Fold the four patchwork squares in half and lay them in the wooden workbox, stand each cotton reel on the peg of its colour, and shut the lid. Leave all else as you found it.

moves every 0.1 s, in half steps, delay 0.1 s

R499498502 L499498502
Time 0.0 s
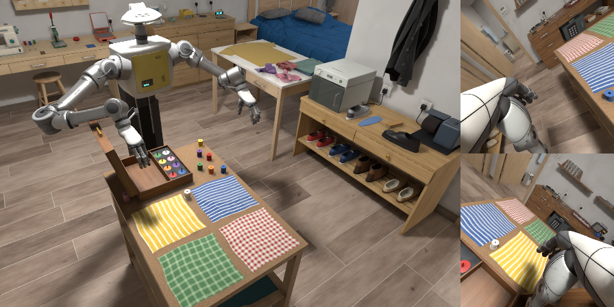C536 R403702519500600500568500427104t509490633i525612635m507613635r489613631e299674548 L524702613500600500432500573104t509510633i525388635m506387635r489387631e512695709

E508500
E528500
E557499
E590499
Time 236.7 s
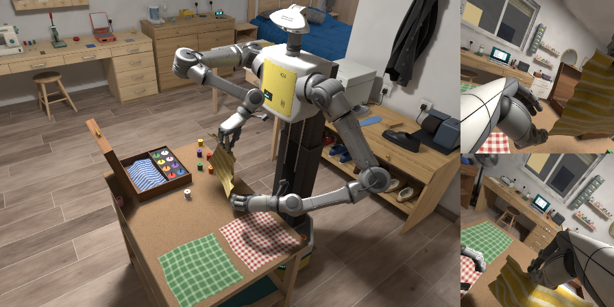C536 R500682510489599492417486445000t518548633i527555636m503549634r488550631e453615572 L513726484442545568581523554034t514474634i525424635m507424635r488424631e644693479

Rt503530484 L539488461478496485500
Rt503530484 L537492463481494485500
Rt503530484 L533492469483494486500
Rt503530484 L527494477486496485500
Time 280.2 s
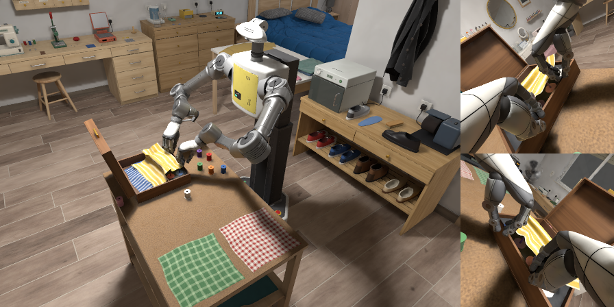C536 R424742589494599487459486410004t517541635i525561635m507561635r489562631e422712704 L445742566486599500599514502005t517460634i524440635m507439635r489439632e526670497

R493498495 L492498494
R493498495500500500500 L492498494
R493500495 L492498494
R493500495 L492498494
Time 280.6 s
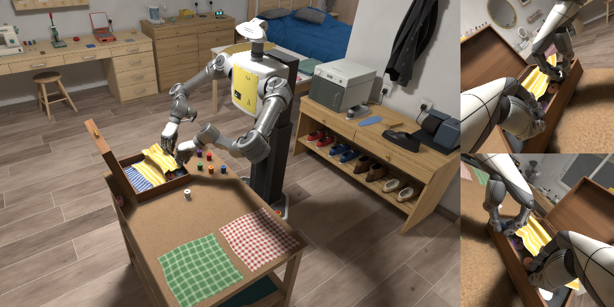C536 R422742588495599487459486410004t517541635i525561635m507561635r489562631e422712704 L443742564486599500599514503005t517460634i524440635m507439635r489439632e526669497

R493498495 L492498494
R496498495 L492498494
R496498495 L492498494
R493498495 L492498494
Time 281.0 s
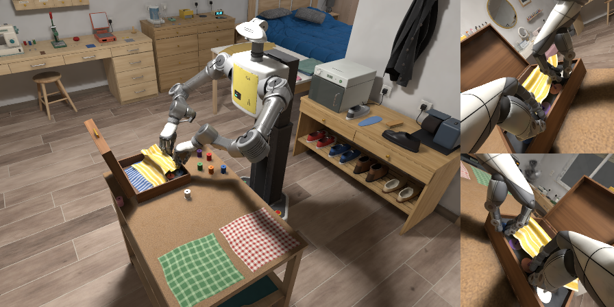C536 R421742587495599488459487410004t517541635i525561635m507561635r489562631e421711703 L441742563486599499599514502005t517460634i524440635m507439635r489439632e525669497

R493498495 L492498494e492490502
R493498495 L492498494
R493498495 L492498494
R493498495 L493498493
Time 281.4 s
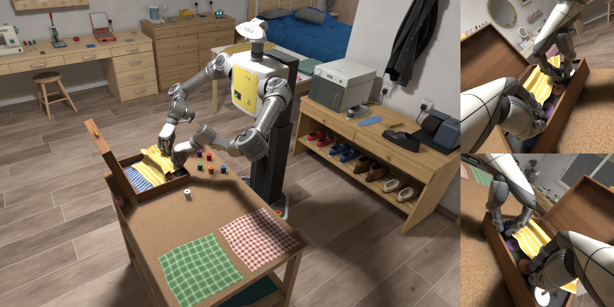C536 R419742586495599488459487410004t517541635i525561635m507561635r489562631e420711702 L439742562486599500599514502005t517460634i524440635m507439635r489439632e524667497

R493498495 L493498493
R493498495 L492498494
R493498495 L492500494
R493500495 L492500494
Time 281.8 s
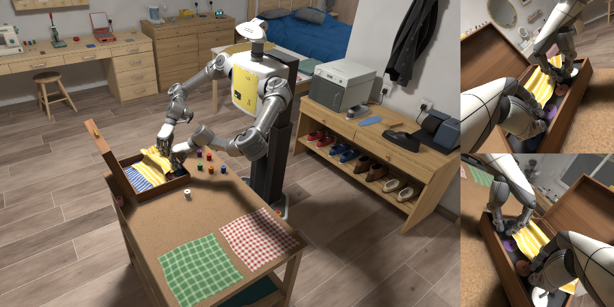C536 R418742585495599487459486410004t517541635i525561635m507561635r489562631e420710701 L437742560486599500599514502005t517460634i524440635m507439635r489439632e524667497

R493500495 L492498494
R493498495 L492498494
R493496495 L492498494
R493498495 L492498494
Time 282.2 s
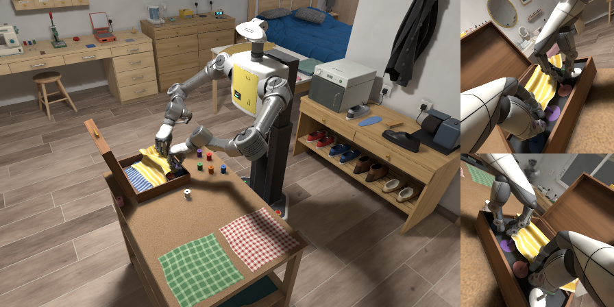C536 R416742583495599488459487410004t517541635i525561635m507561635r489562631e419710700 L435742559486599500599514502005t517460634i524440635m507439635r489439632e523666497

R492498494 L492498494
R492498494 L492498494
R493498495 L492498494
R493498495 L492498494
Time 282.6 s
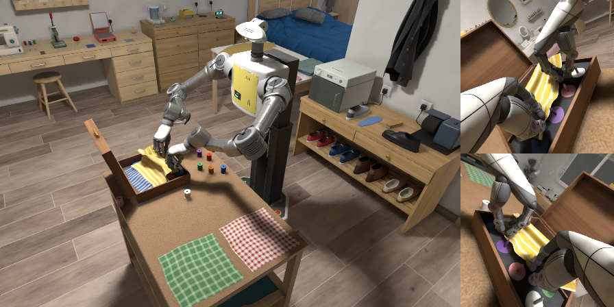C536 R414742582495599488459487410004t517541635i525561635m507561635r489562631e419710699 L432742557486599500599514503005t517460634i524440635m507439635r489439632e523666497

R493498495 L492498494
R493498495 L492498494
R493498495 L492498494
R493498495 L492498494
